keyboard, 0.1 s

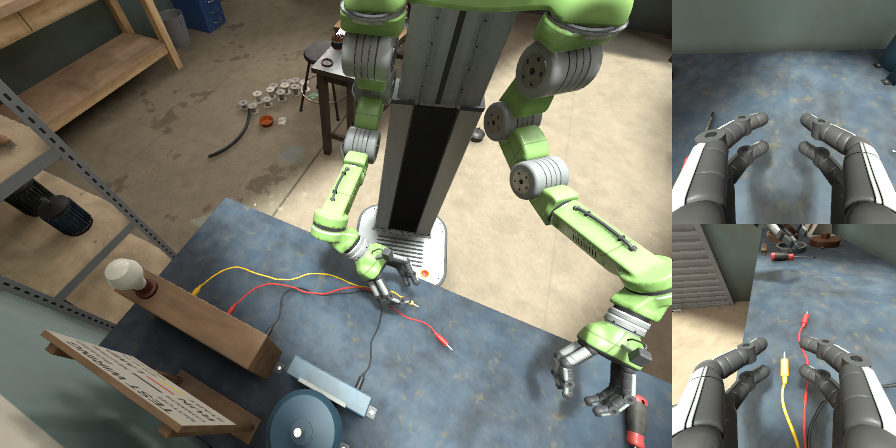R 149 730 277, 73 52 -44, -52 0 -86, 35, tips 18 -26 147, 18 25 147, -18 26 146, -18 -25 147. L 446 685 45, -44 58 -69, -84 0 54, 35, tips 18 26 147, 18 -26 147, -18 -26 146, -18 26 146. Base. Camera 1594, -3 84 55, 100 3 0

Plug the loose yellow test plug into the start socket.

R> d1 f4 s1 x6 thumb 0 5 0 index 0 -5 0 middle 0 -5 -1 ring 0 6 -1
